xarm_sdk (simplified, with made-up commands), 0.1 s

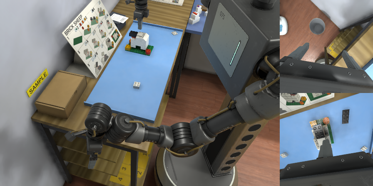R 315 -575 153, 0 0 -100, -49 -87 0, 0. L 642 163 113, 25 0 -97, 1 -100 0, 110. Base. Camera 562 614 927, -14 -65 -75, -98 18 3
right.set_servo_cartesian([315.1, -575.5, 153.0, 180.0, -0.1, -29.2])
right.set_gripper_position(0)
left.set_servo_cartesian([641.8, 163.0, 112.7, -179.8, -14.3, 0.3])
left.set_gripper_position(850)
base.move(0.0, 0.0, 0.0)

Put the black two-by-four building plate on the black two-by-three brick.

right.set_servo_cartesian([312.3, -623.7, 138.8, 180.0, -0.2, -31.2])
right.set_gripper_position(309)
left.set_servo_cartesian([642.4, 162.1, 112.0, -179.7, -14.2, 0.3])
base.move(-0.1, 0.0, 0.0)
